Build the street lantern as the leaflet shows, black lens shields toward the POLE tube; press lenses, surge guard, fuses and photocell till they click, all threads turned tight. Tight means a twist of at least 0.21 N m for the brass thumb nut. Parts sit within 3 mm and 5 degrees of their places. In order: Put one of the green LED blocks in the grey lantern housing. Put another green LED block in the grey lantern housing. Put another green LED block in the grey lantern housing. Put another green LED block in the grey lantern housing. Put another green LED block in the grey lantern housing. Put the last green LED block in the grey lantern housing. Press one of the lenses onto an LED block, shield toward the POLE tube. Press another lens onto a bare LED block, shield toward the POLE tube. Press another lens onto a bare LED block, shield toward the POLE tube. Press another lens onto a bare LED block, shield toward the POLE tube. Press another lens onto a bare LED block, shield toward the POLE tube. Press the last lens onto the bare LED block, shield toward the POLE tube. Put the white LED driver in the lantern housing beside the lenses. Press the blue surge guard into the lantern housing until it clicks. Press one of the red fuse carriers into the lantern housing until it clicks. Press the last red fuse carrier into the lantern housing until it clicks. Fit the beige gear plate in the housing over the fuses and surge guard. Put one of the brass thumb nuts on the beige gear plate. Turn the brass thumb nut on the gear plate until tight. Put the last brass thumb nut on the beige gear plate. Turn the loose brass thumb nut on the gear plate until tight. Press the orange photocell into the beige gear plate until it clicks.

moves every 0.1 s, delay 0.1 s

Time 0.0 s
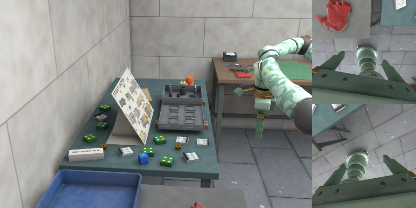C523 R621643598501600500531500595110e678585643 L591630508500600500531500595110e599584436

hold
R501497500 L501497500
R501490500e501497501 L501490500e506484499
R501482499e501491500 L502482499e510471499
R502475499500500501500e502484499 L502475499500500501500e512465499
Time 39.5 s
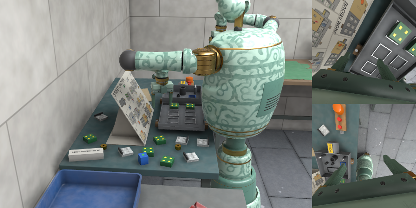C523 R591622759500600500596500529110e660574739 L505669647500600500596500529080e472590586

B501501556
B501500543
B501500530
B500500515
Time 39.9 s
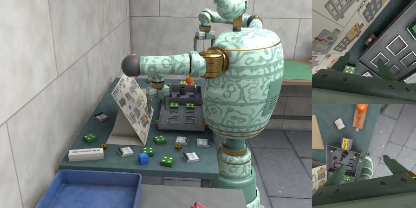C523 R571622756500600500591500542110e642574746 L501669634500600500591500542080e477590570

hold
hold
hold
hold
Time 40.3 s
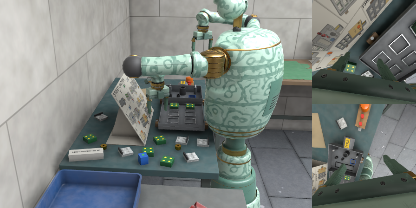C523 R570622756500600500591500542110e642574746 L501669633500600500591500542080e477590569

hold
hold
L496499484500504500500
L491499467500507500500
L488499455500509500500
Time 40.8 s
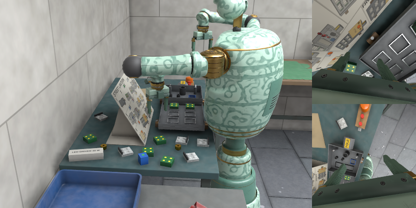C523 R570622756500600500591500542110e642574746 L499669629500600500592500539080e478590561

L488500451500509500500
L488501449500509500500
L490502450500509500500
L491504449500509500500
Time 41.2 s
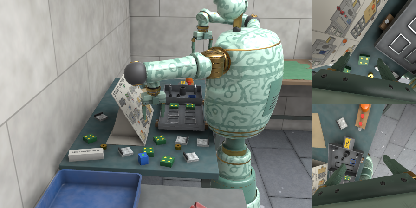C523 R570622756500600500591500542110e642574746 L494669609500600500596500527080e485591538

L492506448500509500500
L493509448499509500500
L494511451499509500500
L495516455499508501500
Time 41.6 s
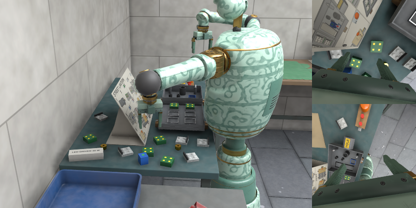C523 R570622756500600500591500542110e642574746 L491672588500600500599500514080e499592518

L496521462500507501500
L498521476500505500500
L499518488500503500500
L499510496
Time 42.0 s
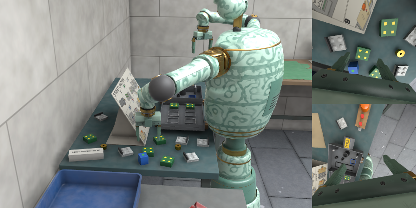C523 R570622756500600500591500542110e642574746 L490680574500600500600500505080e505593511

hold
hold
hold
hold
L500508499
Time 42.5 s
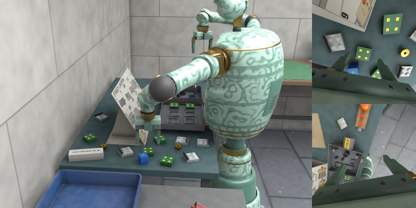C523 R570622756500600500591500542110e642574746 L490682573500600500600500505080e505593511

L500516497
L500520497
L500518498
L500514499
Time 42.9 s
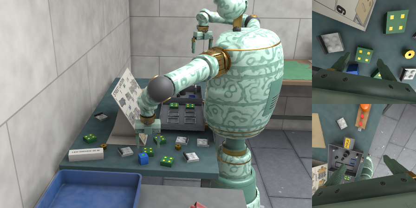C523 R570622756500600500591500542110e642574746 L490688573500600500600500505080e503594514

L501510500
hold
hold
hold
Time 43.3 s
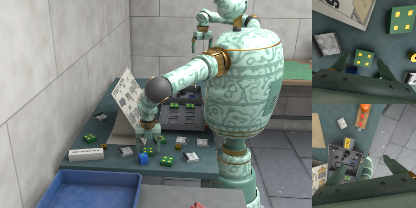C523 R570622756500600500591500542110e642574746 L490692573500600500600500505080e502595515

L500500500500500500460
L500500500500500500460
L500500500500500500460
L500500500500500500490
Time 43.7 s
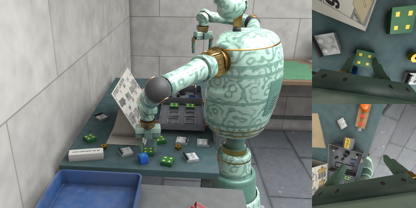C523 R570622756500600500591500542110e642574746 L490692573500600500600500505049e502595515

L500500500500500500490
L500500500500500500490
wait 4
L500485499
L500471502
L502463515500501500500
L503464530
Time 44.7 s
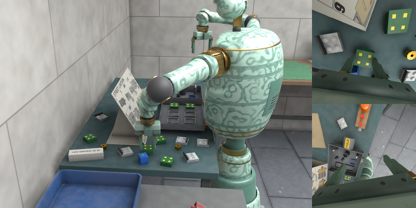C523 R570622756500600500591500542110e642574746 L490685573500600500600500505049e504593512

L505471544499502500500e471497529
L507479553499503499500
L509485555500503500500
L513488556501502500500
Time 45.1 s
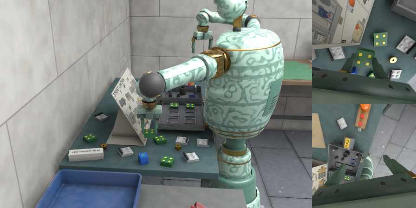C523 R570622756500600500591500542110e642574746 L492674592500600499600500501049e490592528

L516490556501502500500
L518492555
L520493555500502500500
L522495554501502500500
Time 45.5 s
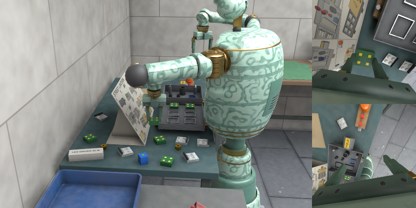C523 R570622756500600500591500542110e642574746 L498670616500600499600500499049e479591553

L525496554501503500500
L528498552
L530500550500502499500
L531502549501502499500
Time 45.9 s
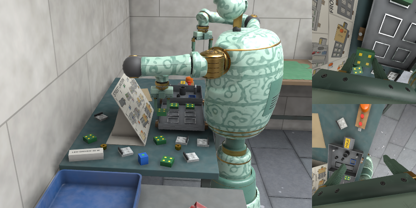C523 R570622756500600500591500542110e642574746 L509669638500600499600500496049e478591581

L531507545501503500500
L530512539
L520517526
L511519514501501500500
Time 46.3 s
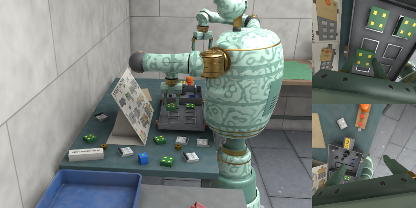C523 R570622756500600500591500542110e642574746 L521672656500600499600500493049e483595601

L503513504
hold
hold
hold
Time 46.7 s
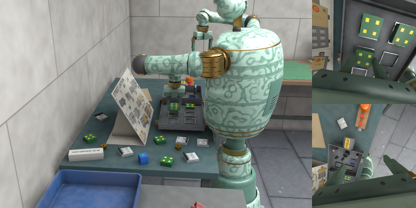C523 R570622756500600500591500542110e642574746 L523677658500600500600500492049e484598602

hold
hold
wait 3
L499501498498500502500
L498502497497500505500
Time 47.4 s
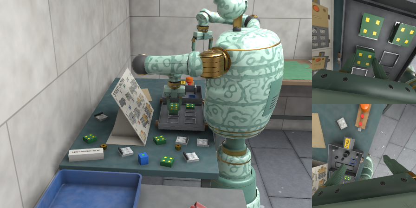C523 R570622756500600500591500542110e642574746 L522677658499600499600501492049e484598603

L499503498497500504500
L500504500
L501505500
L502504501
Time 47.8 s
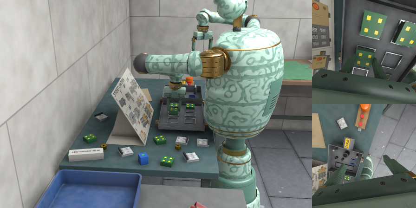C523 R570622756500600500591500542110e642574746 L522679658495600496600504492049e485598605

L501504500503500498500
L500506499504500496500
L499504498504500496500
L499501499
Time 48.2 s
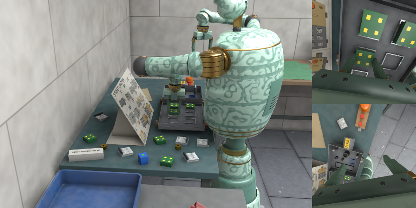C523 R570622756500600500591500542110e642574746 L522681658499600501600501492049e484601601

hold
hold
L500500500500500500517
hold
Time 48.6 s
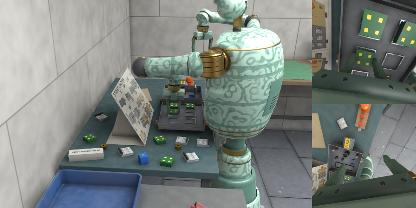C523 R570622756500600500591500542110e642574746 L522681658500600501600500492066e484601601

hold
hold
L500493499500499500500
L500481498
L496474488500497500514
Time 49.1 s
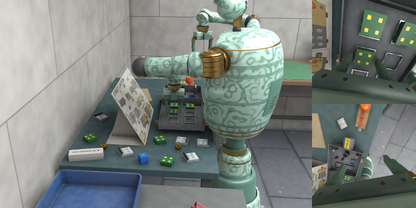C523 R570622756500600500591500542110e642574746 L522677657500600501600500493066e483598601

L491478471499493500500
L485488456499490500500
L482497448500489500500
L482503446500489500500
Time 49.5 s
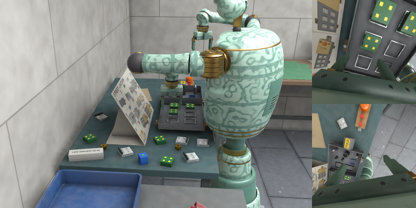C523 R570622756500600500591500542110e642574746 L517672642500600501600500505080e478593585

L483507447499489500500
L482510447499489500500
L482512448499489500500
L483514448499490500500
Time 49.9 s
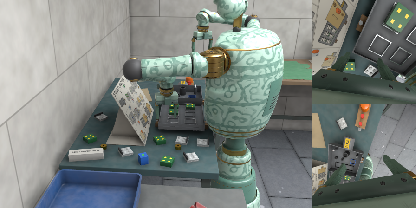C523 R570622756500600500591500542110e642574746 L509675620500600501598500521080e478594560

L484514450500490500500
L487513460500491500500
L490512471499492500500
L494509484499495500500
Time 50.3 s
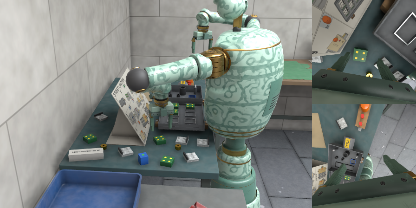C523 R570622756500600500591500542110e642574746 L504681603500600501594500533080e484596540

L497504493
L500501498
hold
hold
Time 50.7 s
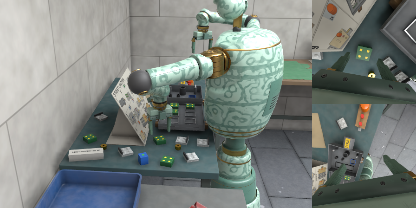C523 R570622756500600500591500542110e642574746 L503682601500600500594500535080e485596538

hold
L500508499
L500517498
L500520498
L500517499
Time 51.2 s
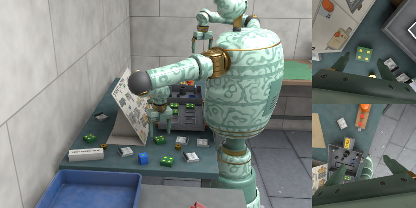C523 R570622756500600500591500542110e642574746 L503687601500600500594500535080e485599539

L500514500
L501510500
hold
L500501500
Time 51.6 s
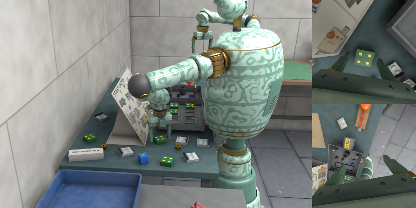C523 R570622756500600500591500542110e642574746 L503692600500600500594500535080e485601541

hold
L500500500500500500460
L500499500500500500460
L500499500500500500460
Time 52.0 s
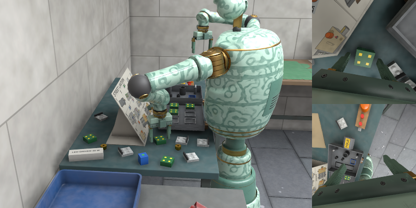C523 R570622756500600500591500542110e642574746 L503692601500600500594500535049e485601541

L500499500500500500460
L501500500500500500490
L501500500500500500490
L500500500500500500490
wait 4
L500487499
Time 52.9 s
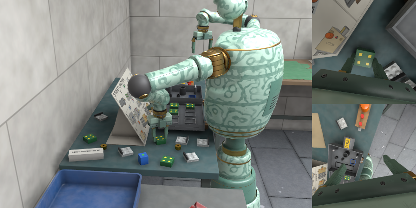C523 R570622756500600500591500542110e642574746 L503692601500600500594500535049e485601541

L501473501
L506464508500502500500
L512463516500505500500
L518468528500507500500e486484532
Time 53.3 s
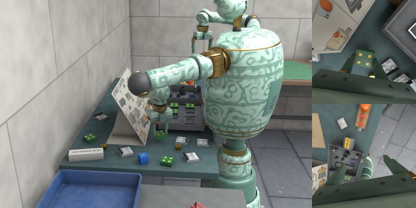C523 R570622756500600500591500542110e642574746 L505681603500600500594500533049e484596541

L524476537500508500500
L528483542500509500500
L530486543500509499500
L531489542500509499500
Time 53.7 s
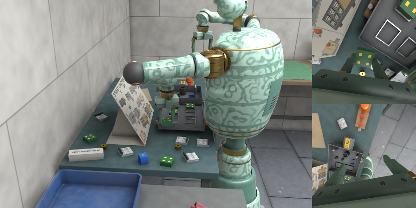C523 R570622756500600500591500542110e642574746 L515672618500600500598500522049e478592564

L533492542500509500500
L533494542501509500500
L533496542501509500500
L534499541501509499500
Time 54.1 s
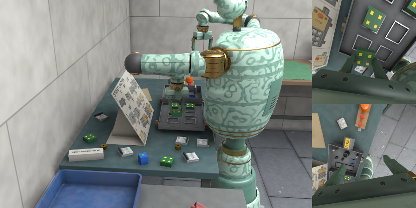C523 R570622756500600500591500542110e642574746 L528669636500600500600500509049e480591592

L534502540500508499500
L533508537500508500500
L529513531501508500500
L518517520501506500500e514521520
